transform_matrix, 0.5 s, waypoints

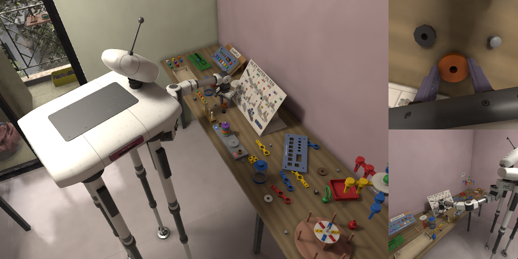R 846 207 17, 1 1 -100, -20 98 1, 46. Base. Camera -228 -920 1334, 41 58 -70, 76 -65 -10
matrix: -0.979 -0.204 0.009 0.846 -0.204 0.979 0.011 0.207 -0.011 0.009 -1.000 0.017; gripper: 0.046
base: 0.000 0.000 0.000

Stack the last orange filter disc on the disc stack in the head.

matrix: -0.989 -0.145 0.012 0.823 -0.145 0.989 0.009 0.184 -0.013 0.007 -1.000 0.103; gripper: 0.036
